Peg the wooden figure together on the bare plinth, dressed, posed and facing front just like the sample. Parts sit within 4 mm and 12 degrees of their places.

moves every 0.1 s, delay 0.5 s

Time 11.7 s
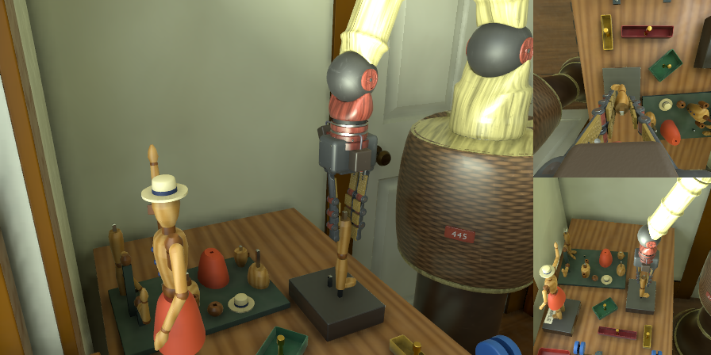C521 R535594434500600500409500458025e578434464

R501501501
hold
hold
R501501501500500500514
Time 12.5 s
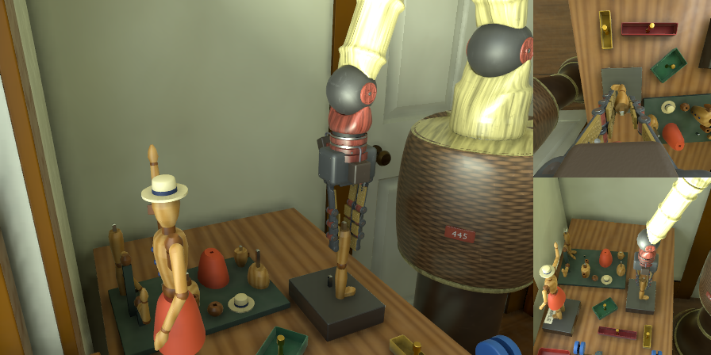C521 R535599433501600500409501458025e575437462

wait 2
R501498501
R501491501
R501479501
R499464501
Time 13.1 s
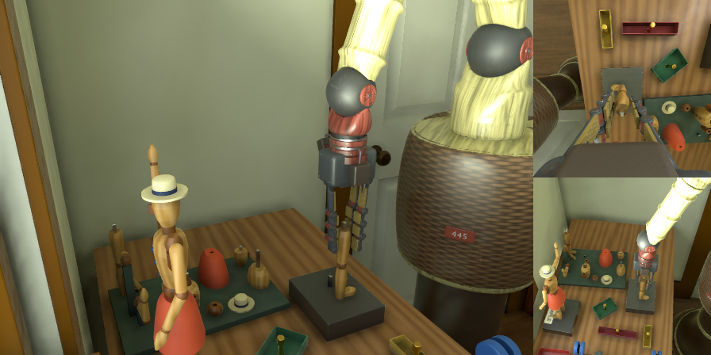C521 R535600433501600500409501458034e574438462

R497453501
R485452502500500500507
R468460504
R453472505
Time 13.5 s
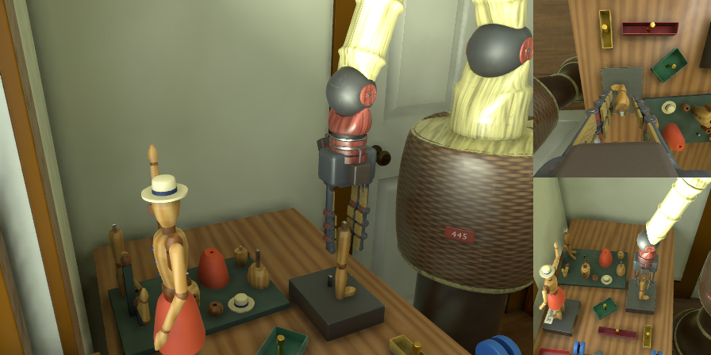C521 R535599434501600500409501458039e575437462

R445482505
R444489506500499500500
R445493507
R445495508
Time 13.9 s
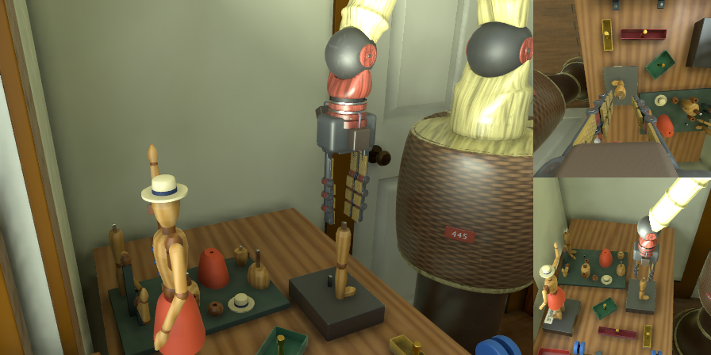C521 R533583434500600500409500458039e583428469

R446497507
R445499506501499501500
R446501506
R445503506
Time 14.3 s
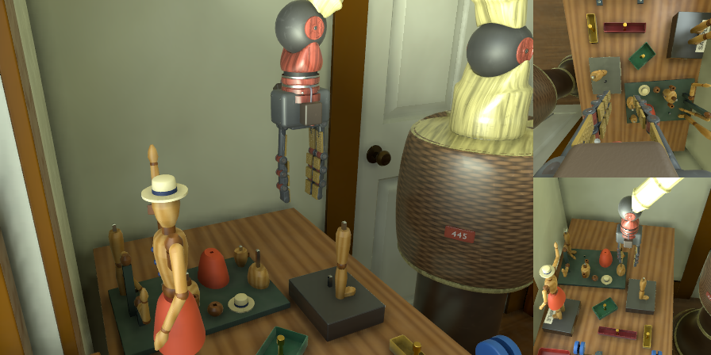C521 R512574436501600500409501458046e576430471

R446504506
R446505506
R446506506
R447508506499499501500
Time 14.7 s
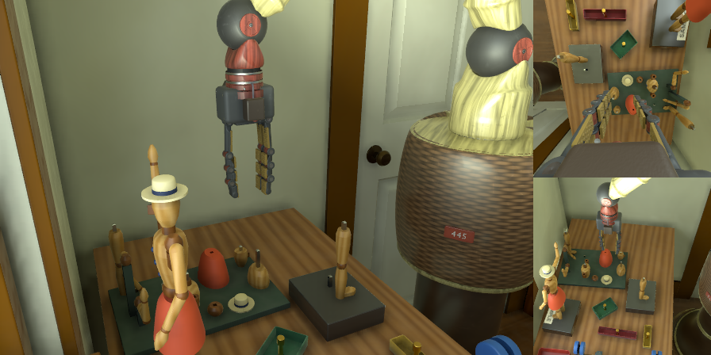C521 R488574440502600500410502457046e562437471

R447509506
R447511506
R448513505500500502500
R454515504
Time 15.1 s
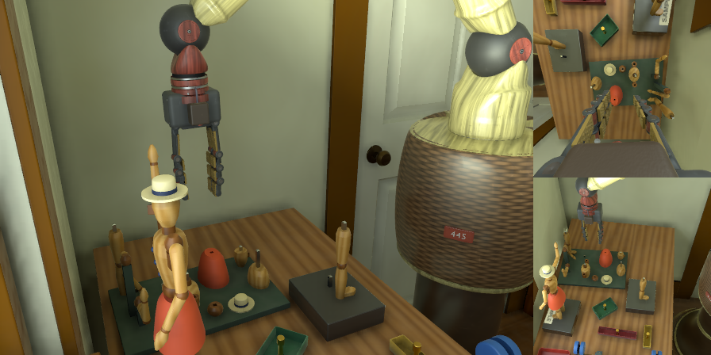C521 R465576442502600501410502456046e548449471

R462516504
R473515504
R484514502
R493509501
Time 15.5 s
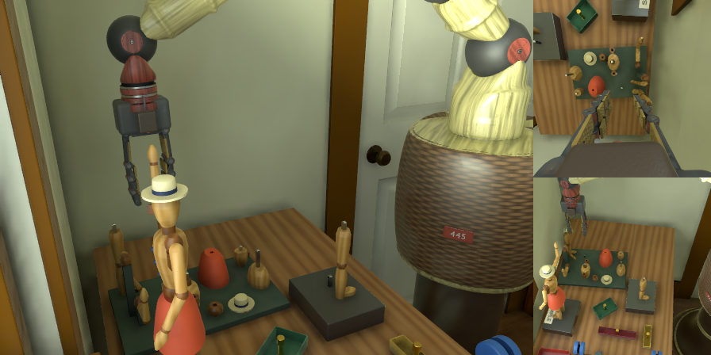C521 R442580445502600500410502456046e533466472

R500504500
R502499500500499501500
hold
hold
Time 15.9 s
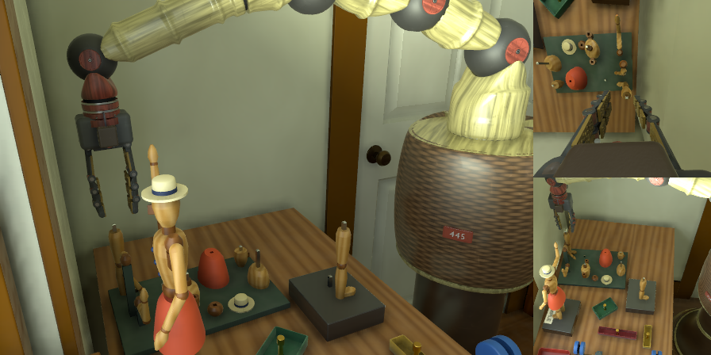C521 R425588448502600500410502456046e522488473

R502509500
R503520500
R503530500
R502530500500500501492
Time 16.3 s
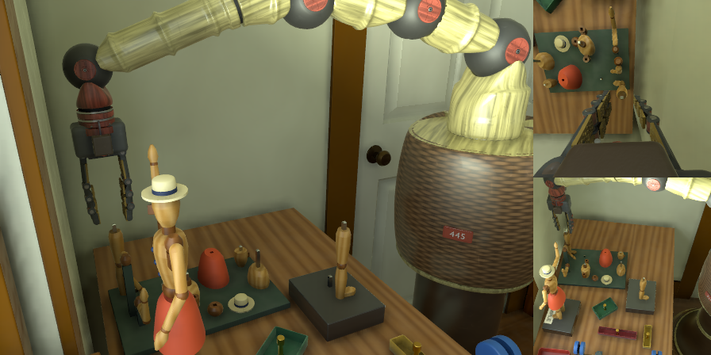C521 R422591448501600500411501455046e521492472

R503525501
R503515501
R503505501
hold
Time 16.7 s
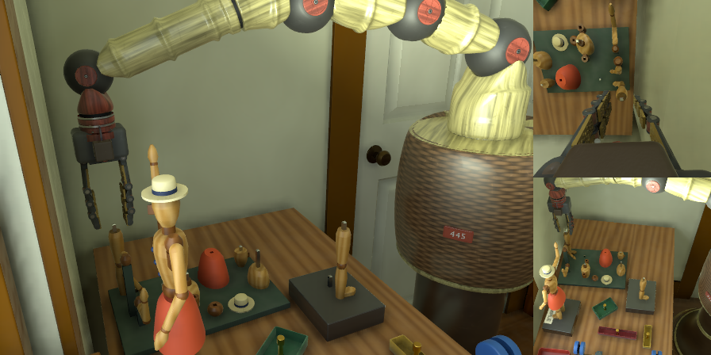C521 R423595448501600500411501455046e520495472

hold
R502498500500500500477
hold
hold
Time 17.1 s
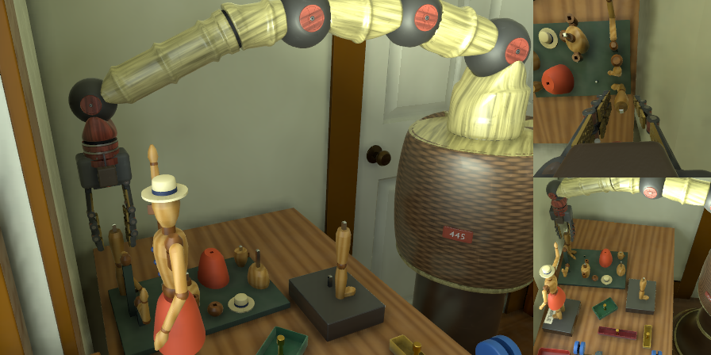C521 R423606448501600500411501455046e519501472

hold
hold
hold
R503495501
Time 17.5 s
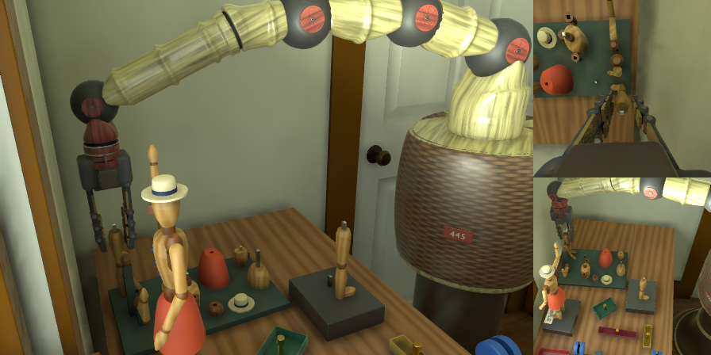C521 R423607448500600500411500455035e519501472

R503486501
R505475501
R517468504
R531468507
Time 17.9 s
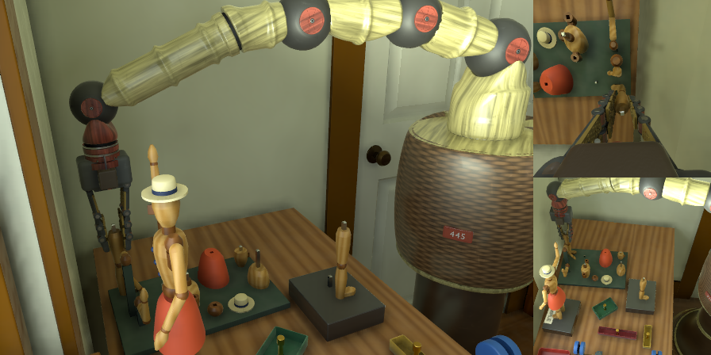C521 R423607447501600500411501455025e519502472

R543470508500501500500
R549474508
R553480507
R554484506
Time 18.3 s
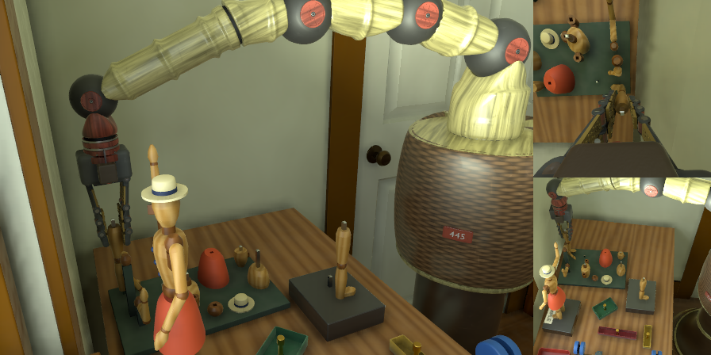C521 R423602448500600500411500455025e520497472

R554486504500501498500
R555487503
R555488502
R556489502
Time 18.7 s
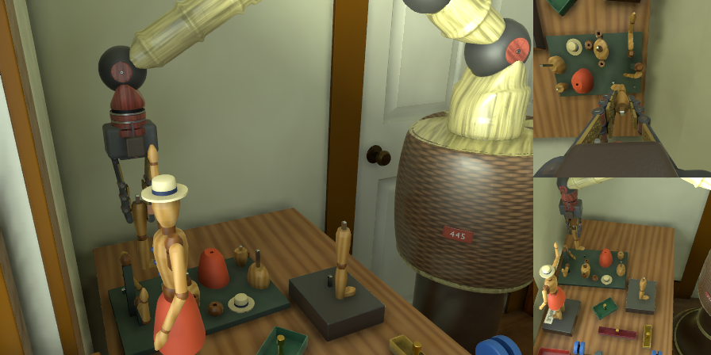C521 R438591450499600500410499456025e530472474

R556489500500501499500
R556491499
R555492497
R555494496
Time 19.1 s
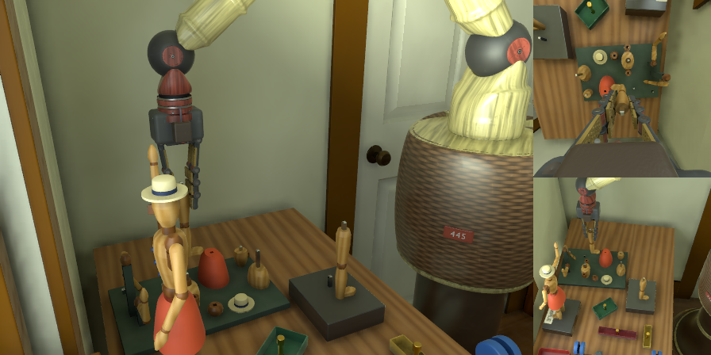C521 R460585451499600500410499456025e543454475

R555494495500501499500
R556496494
R555497493
R555499491
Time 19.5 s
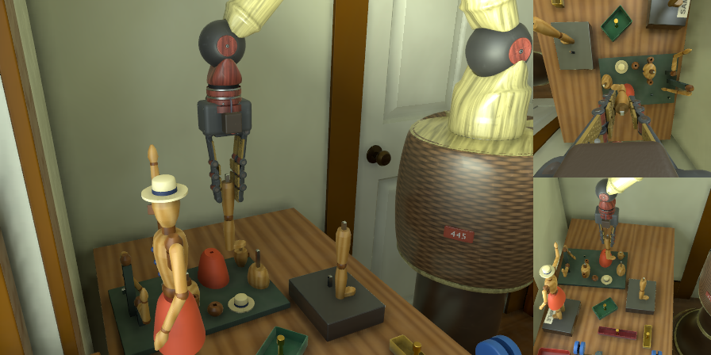C521 R483582451499600500410499457025e558441476

R550502490500501499500
R544505491
R532508493
R521511495
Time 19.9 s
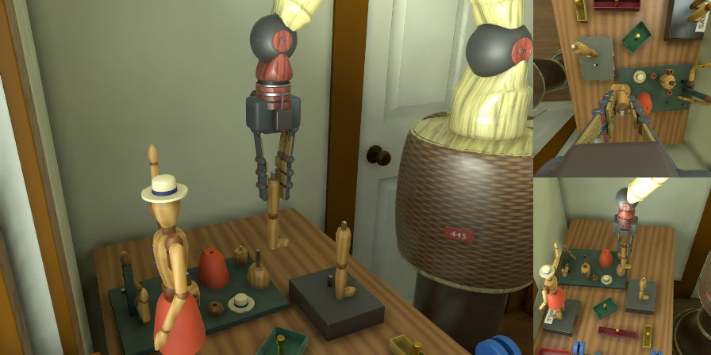C521 R506580448499600500409499458025e571432476

R511508497
R504503499
hold
R501499501
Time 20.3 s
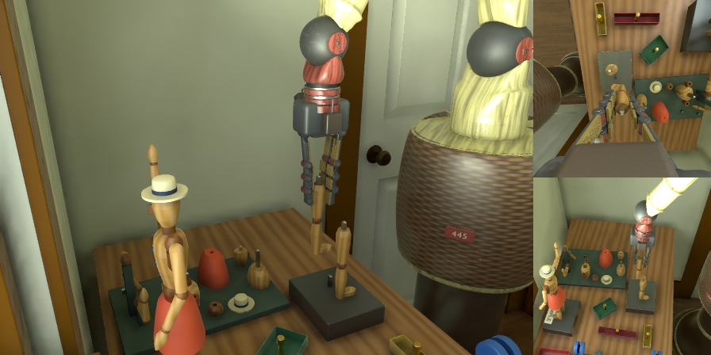C521 R526581444500600500409500459025e582428474

hold
hold
R500507500500499501500
R500515500
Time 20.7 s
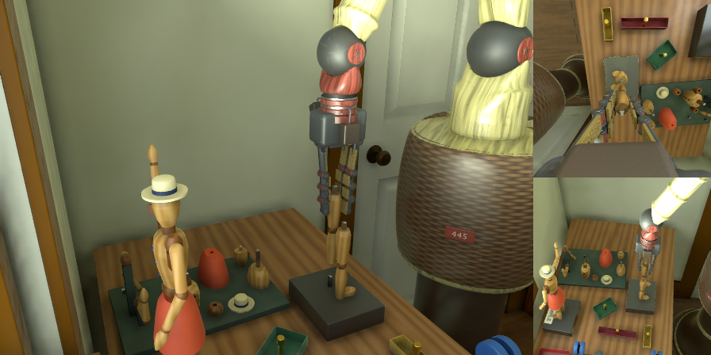C521 R532585442500600500409500459025e583429473

R501517501500499500500
R501513501
R501510501
R502508501
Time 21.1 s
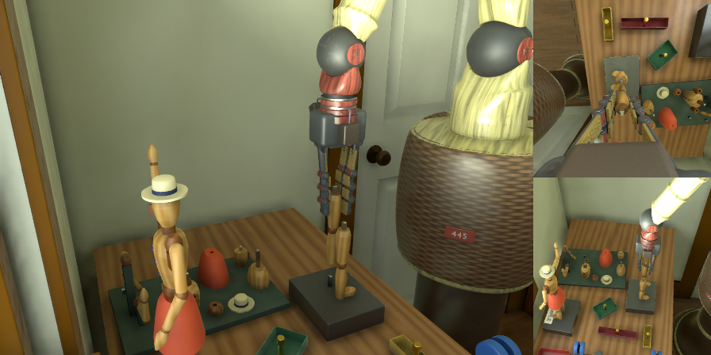C521 R532585442500600500409500459025e583429473

R502504501
hold
hold
R501498500
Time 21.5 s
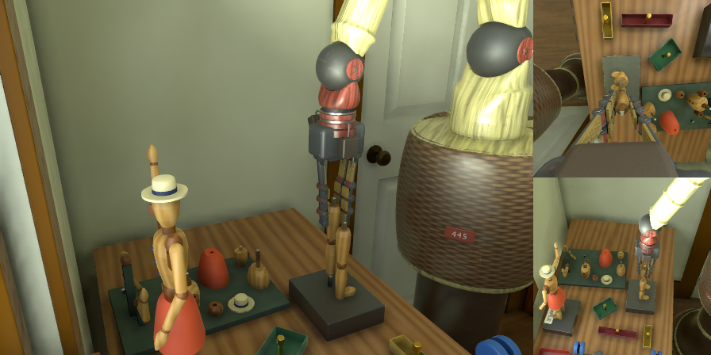C521 R531592442500600500409500458025e578433470

hold
hold
R501503501
R501508501
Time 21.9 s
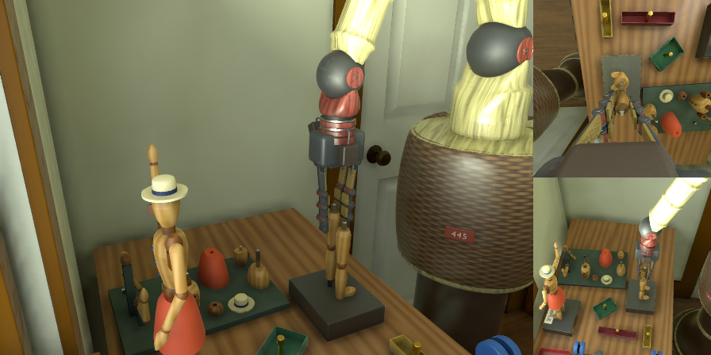C521 R532594442500600500409500458025e577434469

R501512501
R501511500
R501507500
R501503500
hold
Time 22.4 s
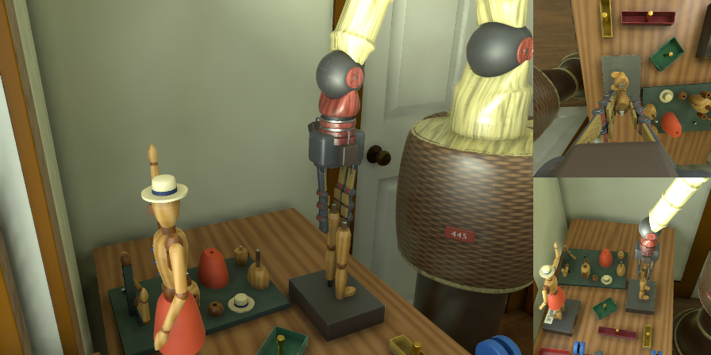C521 R532595442500600500409500458025e577434469

hold
R501501501500500500514
hold
hold
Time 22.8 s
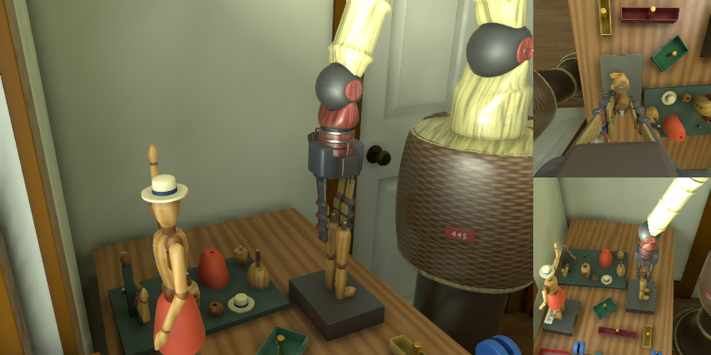C521 R531599442500600500409500458025e574437467

hold
hold
hold
hold
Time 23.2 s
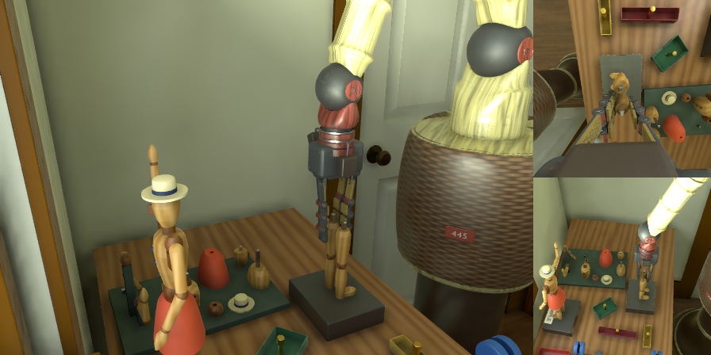C521 R531599442500600500409500458025e573438467

hold
R502492501
R501482500
R499469501
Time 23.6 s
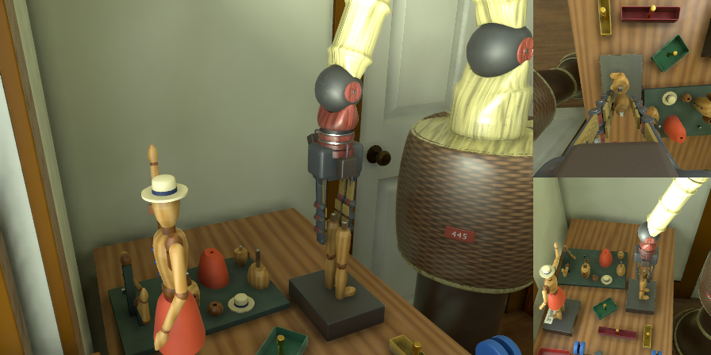C521 R531600442500600500409500458037e573438467

R498460504
R490467513500499500525
R477485525
R465503530
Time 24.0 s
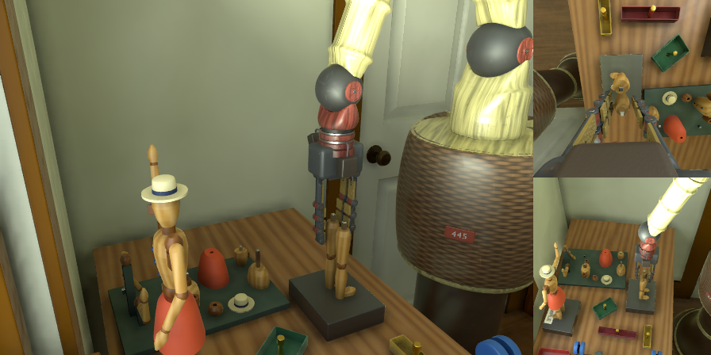C521 R532599442500600500409500458039e574437467

R459513528501499499500
R457518522501498500500
R457522515500498501500
R460525509500498501500
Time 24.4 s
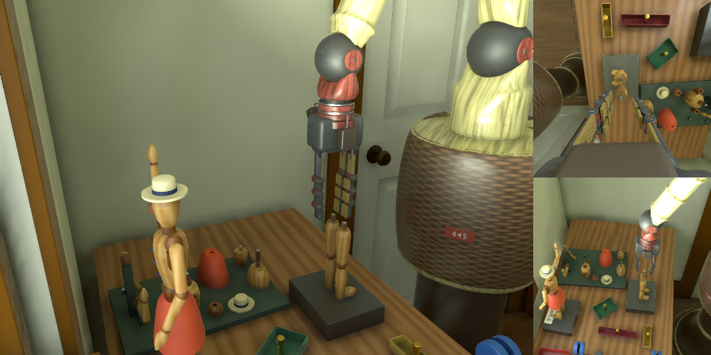C521 R530586444500600500410500457039e581430473

R463528504500498501500
R469529500
R478528498500499502500
R487524497500499502500
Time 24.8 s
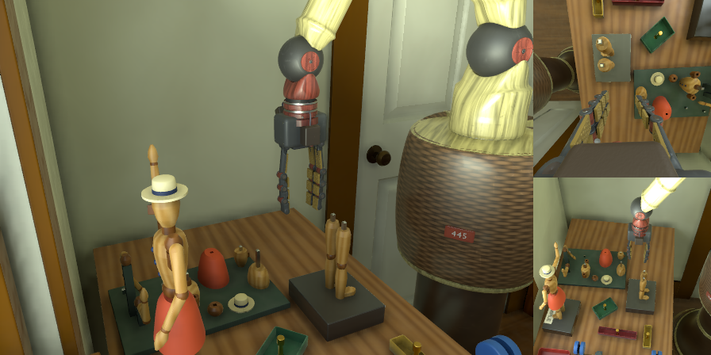C521 R514590455501600500410501456058e570435477

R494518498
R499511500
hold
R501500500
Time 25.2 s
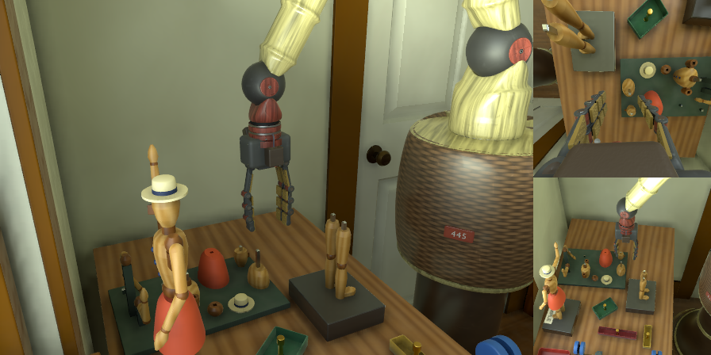C521 R497603458502600500411501453064e553449476

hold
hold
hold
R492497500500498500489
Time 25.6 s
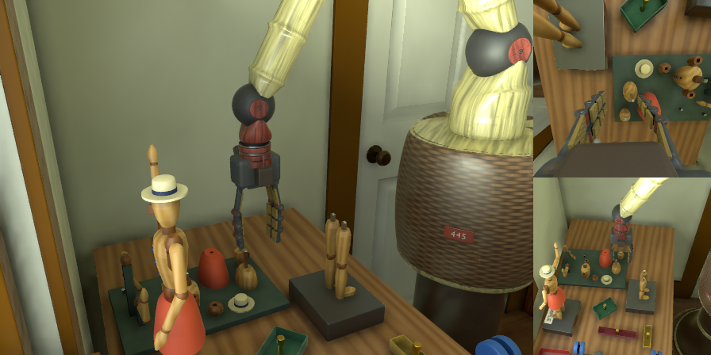C521 R494611457501600500412501453064e550453475

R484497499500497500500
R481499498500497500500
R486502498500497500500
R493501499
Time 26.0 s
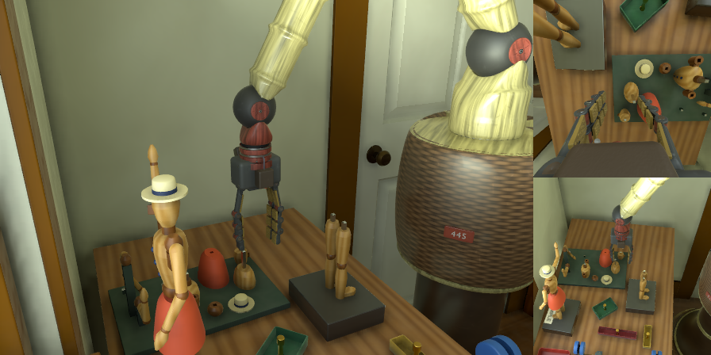C521 R494611457500600500412500453064e550454475

hold
hold
hold
hold
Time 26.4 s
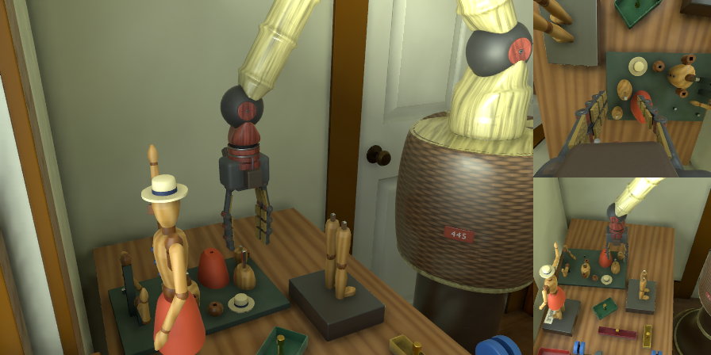C521 R488611457501600500414501450059e547456475

hold
R501510500
R501522500
R502533501
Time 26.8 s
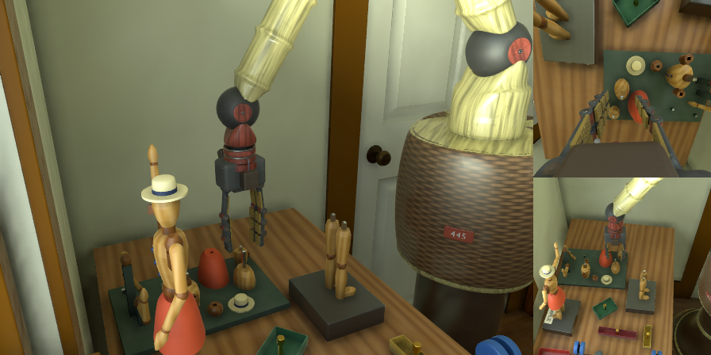C521 R487611456500600500414500448053e546457475

R501533500
R502528501
R501518500
R502508501
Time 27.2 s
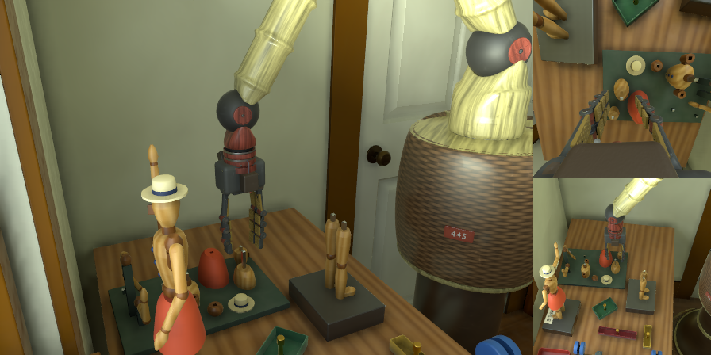C521 R487614456501600500414500448053e545458474

hold
R501497500
R501497500500500500476
R501498500
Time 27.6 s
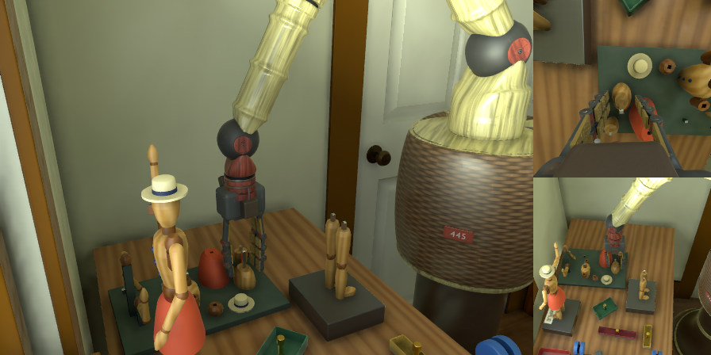C521 R487628456501600500414501448053e540468473

hold
hold
hold
hold
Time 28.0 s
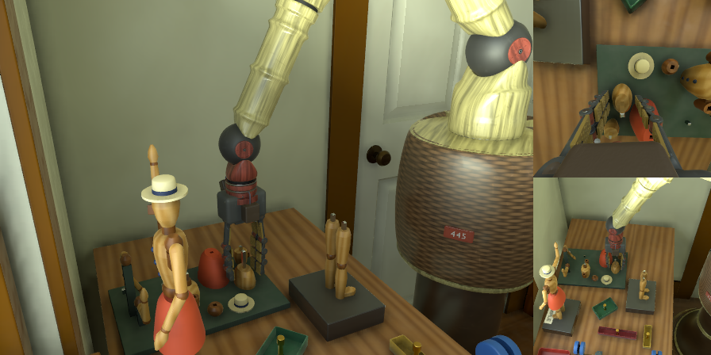C521 R487629456500600500414500448053e539470473

hold
hold
hold
hold
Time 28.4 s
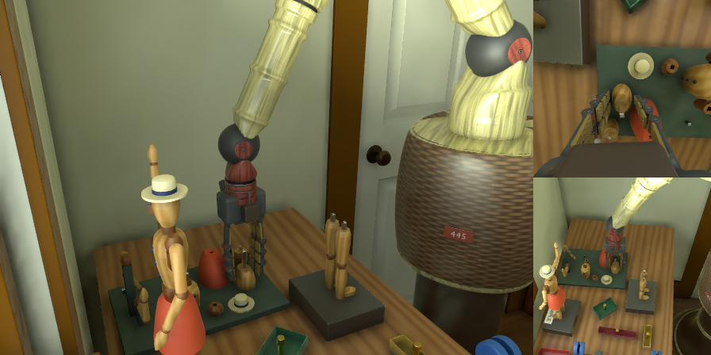C521 R487629456501600500414500448046e539470473

R501496500
R501488500
R502477499
R506463496500501500500
